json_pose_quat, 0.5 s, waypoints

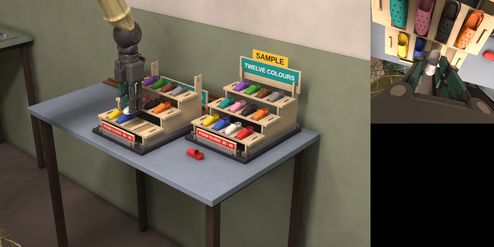R 586 -312 126, 0 0 -100, 11 -99 0, 26. Base. Camera -283 -1617 793, 58 69 -43, 76 -65 -2
{"arm": {"position": [0.586, -0.312, 0.126], "rotation": [0.001, -0.998, -0.056, 0.001], "gripper": 0.026}, "base": [0.000, 0.000, 0.000]}

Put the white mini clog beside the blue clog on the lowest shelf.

{"arm": {"position": [0.586, -0.315, 0.094], "rotation": [-0.001, -0.999, -0.047, 0.003], "gripper": 0.023}}
